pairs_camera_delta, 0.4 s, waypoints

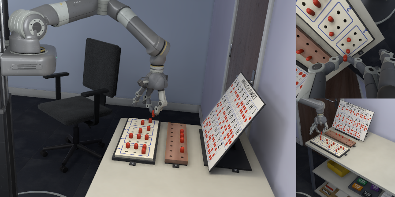R 26 47 1467, -6 94 32, -64 -29 71, 9, tips 0 -19 175, 30 104 172, 0 14 178, -30 104 172. Camera 1426, 7 -94 -32

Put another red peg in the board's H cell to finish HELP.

position x=-44 y=+14 z=+10 rotation rx=-0.1 ry=-0.1 rz=+0.6 grip=-9 thumb thumb_x=+0 thumb_y=+11 thumb_z=-4 index index_x=+0 index_y=-8 index_z=+4 middle middle_x=+0 middle_y=-16 middle_z=-7 ring ring_x=+0 ring_y=-9 ring_z=+4
